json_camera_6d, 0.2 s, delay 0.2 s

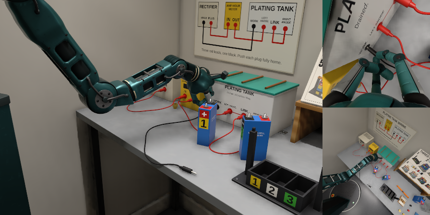R 182 -4 1075, 41 74 53, -64 65 -41, 14, tips 0 29 105, 7 4 149, -7 4 149. Base. Camera 437, 0 -94 -35
{"arm": {"position": [0.182, -0.004, 1.075], "rotation": [0.645, 0.169, -0.746, -0.644, 0.646, -0.410], "gripper": 0.014, "thumb": [0.000, 0.029, 0.105], "index": [0.007, 0.004, 0.149], "middle": [-0.007, 0.004, 0.149]}, "base": [0.000, 0.000, 0.000]}

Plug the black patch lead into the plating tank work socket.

{"arm": {"position": [0.190, -0.009, 1.082], "rotation": [0.645, 0.169, -0.746, -0.640, 0.652, -0.406], "gripper": 0.019, "thumb": [0.000, 0.029, 0.105], "index": [-0.011, -0.006, 0.135], "middle": [0.011, -0.006, 0.135]}, "base": [0.000, 0.000, 0.000]}
